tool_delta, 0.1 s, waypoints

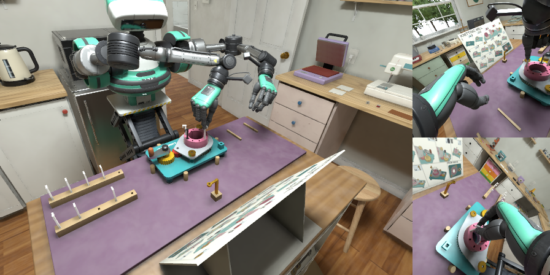R 13 395 643, -4 100 -5, -64 -6 -76, 0, tips 15 39 125, 16 53 126, 6 45 64, -10 43 57, -22 41 52. L 205 381 772, -37 88 -29, -21 23 95, 31, tips 15 -24 124, 23 -69 125, 6 -70 125, -10 -40 66, -22 -39 60. Base. Camera 558, 2 57 82, 100 -4 0

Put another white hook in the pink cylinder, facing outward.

R501499516500500500500t501509497i502489496m500500500r500500500l501499501 L500499500500500500501t500500500i500499500m500499500r500499500l500500500 B500500500
